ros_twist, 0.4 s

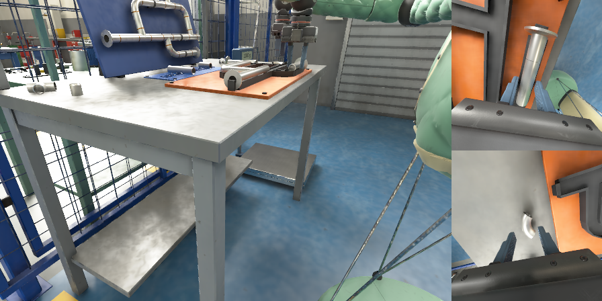R 726 -531 860, 0 0 -100, -10 99 0, 46. L 559 -327 843, 0 0 -100, -98 -18 0, 34. Camera 182 568 943, 55 -72 -43, -79 -61 1

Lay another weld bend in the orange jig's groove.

right_twist: {linear: {x: -0.001, y: -0.001, z: -0.078}, angular: {x: 0.00, y: 0.00, z: 0.00}}
right_gripper: {position: 0.046}
left_twist: {linear: {x: 0.042, y: 0.069, z: 0.138}, angular: {x: 0.00, y: 0.00, z: -0.04}}
left_gripper: {position: 0.046}
